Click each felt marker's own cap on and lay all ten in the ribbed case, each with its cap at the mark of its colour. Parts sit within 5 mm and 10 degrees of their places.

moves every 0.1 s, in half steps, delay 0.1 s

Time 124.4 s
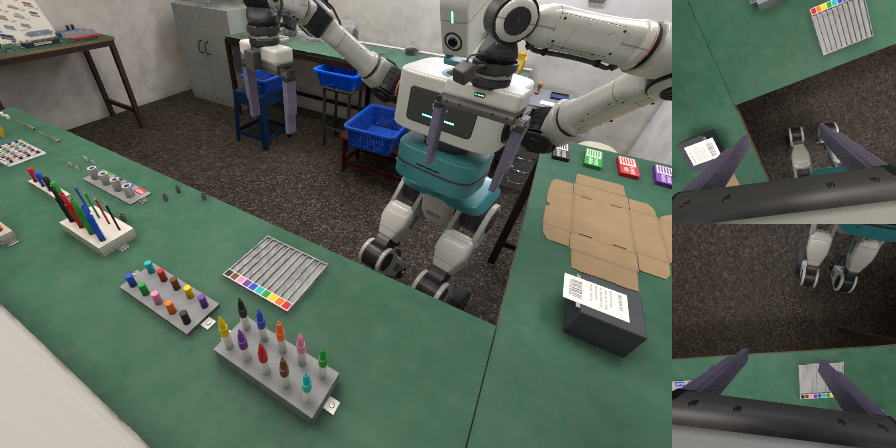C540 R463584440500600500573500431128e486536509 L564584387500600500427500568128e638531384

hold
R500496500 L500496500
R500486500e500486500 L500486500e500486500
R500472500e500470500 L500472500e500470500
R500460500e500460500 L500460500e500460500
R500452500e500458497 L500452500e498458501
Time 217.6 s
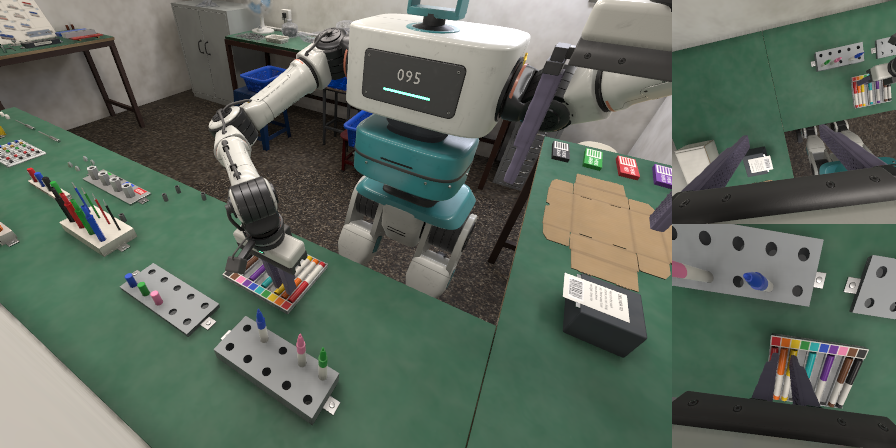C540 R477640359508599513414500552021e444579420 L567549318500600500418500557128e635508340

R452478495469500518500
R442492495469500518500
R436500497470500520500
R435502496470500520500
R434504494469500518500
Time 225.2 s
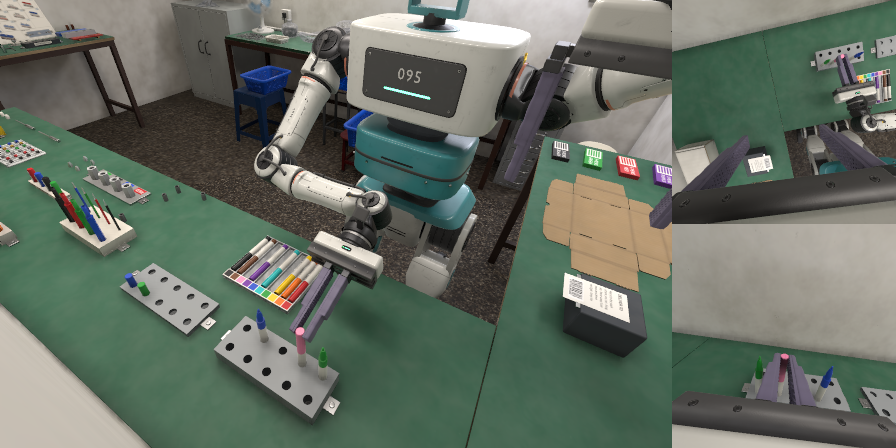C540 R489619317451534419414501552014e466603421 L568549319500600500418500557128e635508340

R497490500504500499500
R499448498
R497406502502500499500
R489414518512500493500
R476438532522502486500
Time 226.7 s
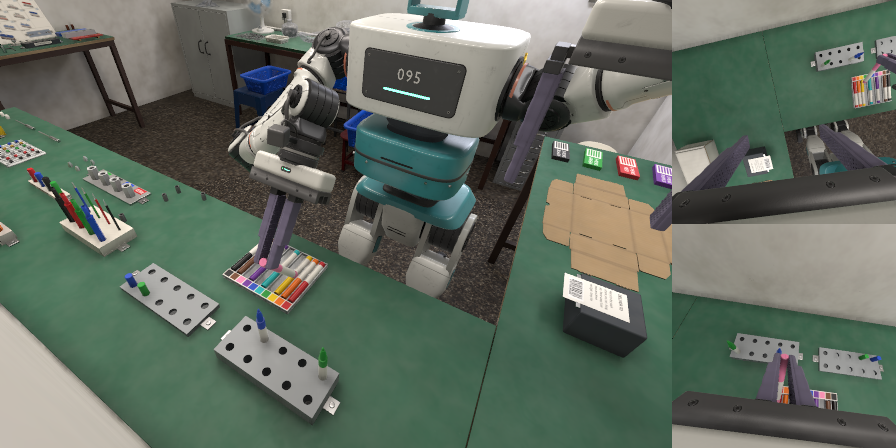C540 R473602340473585454414500551014e453589418 L567549319500600500418500557128e635508340

R468528548531500482500e458466524
R468536548530500480500e463476527
R468546551530500480500e465480533
R466554552531500482500e464478536
R465566553531500482500e466476538
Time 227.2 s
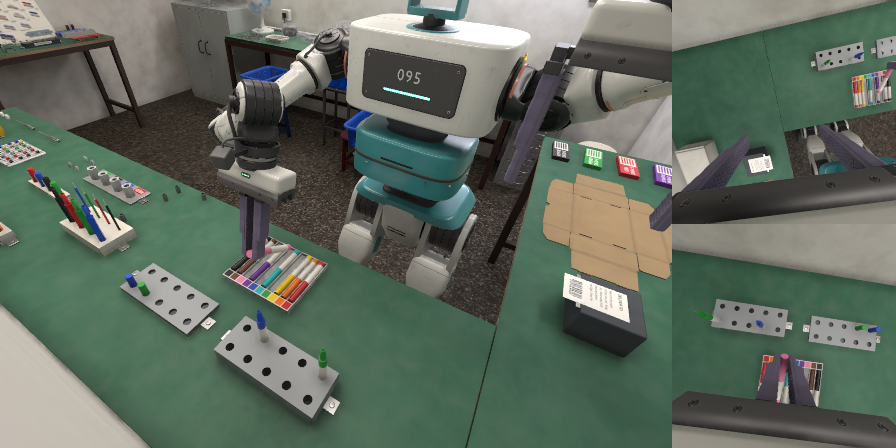C540 R464611354489598482414500551014e442581425 L567549318500600500418500557128e635508340

R466576552531500482500e466472538
R466580552529500482500e472476533
R467576549525500484500e479480525
R474562539521500487500e491492514
R480544527516500491500e499504506
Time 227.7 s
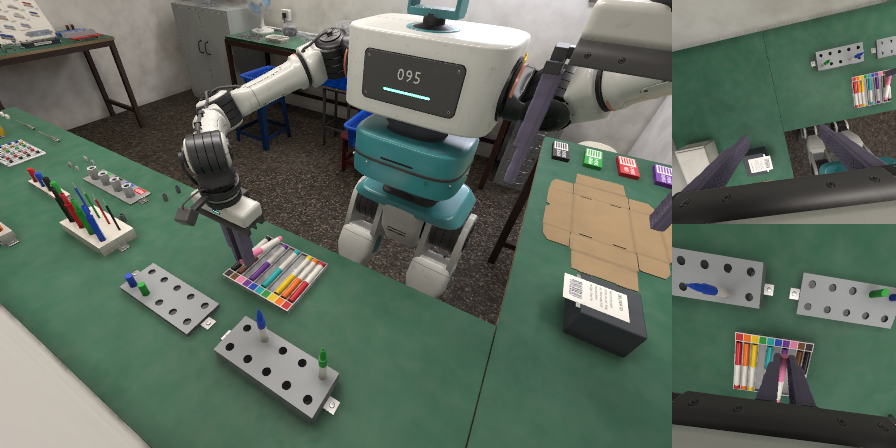C540 R454631368506599510414500551014e434575434 L567549318500600500417500557128e635508340

R491526514e501506502
hold
hold
R500498500
R500502500
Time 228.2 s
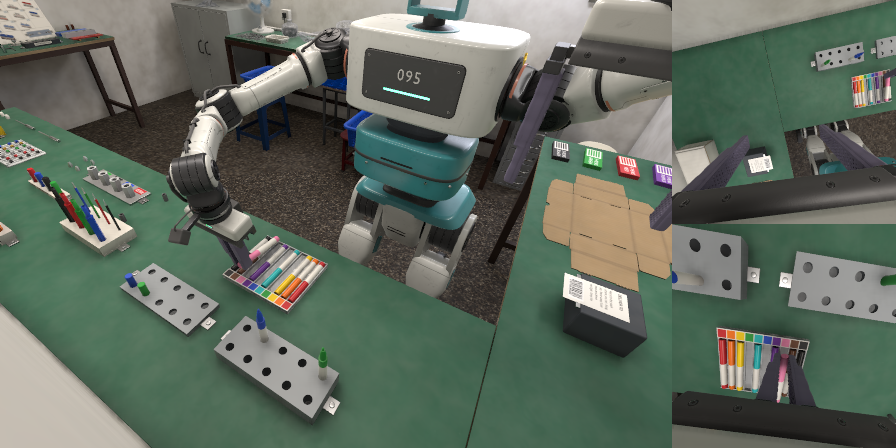C540 R452637372510598517414500551014e434575435 L567549319500600500418500557128e635508340

R501520502503500498500
R501536504505500496500
R503534508503500498500
R505522511502500499510
R505510506502500499507
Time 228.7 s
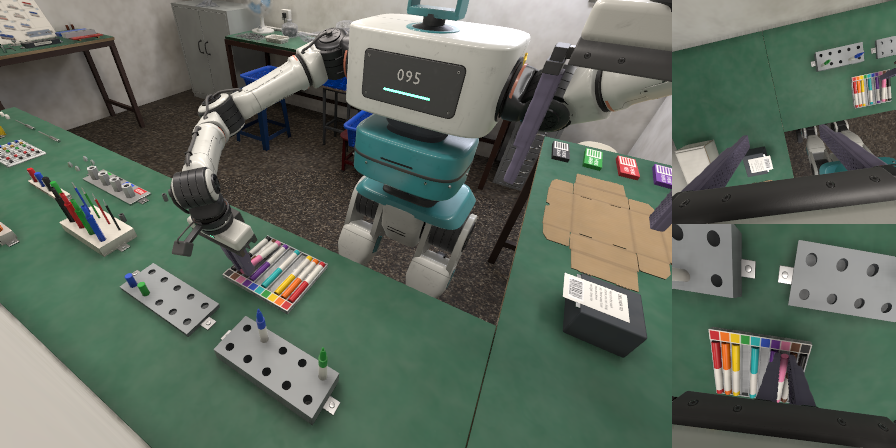C540 R452643373512597520414500551014e435577434 L567549318500600500418500557128e635508340

hold
hold
hold
hold
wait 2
R498480501490500507500
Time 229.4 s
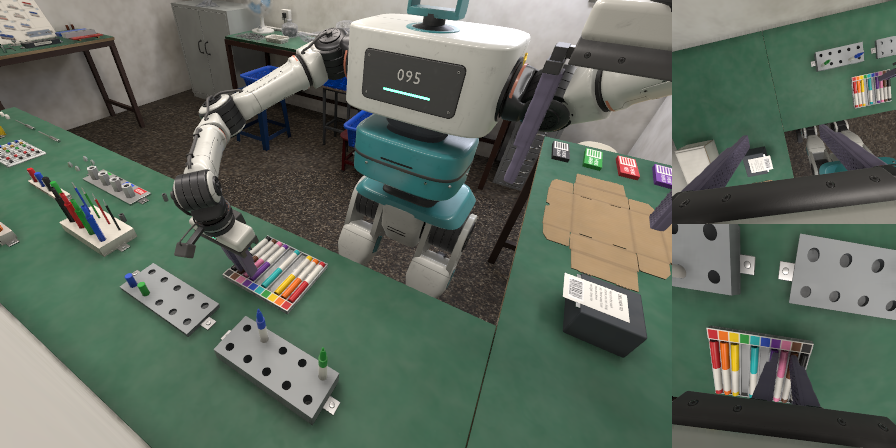C540 R453644374513597521414500551021e435578434 L567549318500600500418500557128e635508340

R496460501481500511508
R488456497475500516500
R475464493471502518500
R463478490469500518500
R456490488469500518500
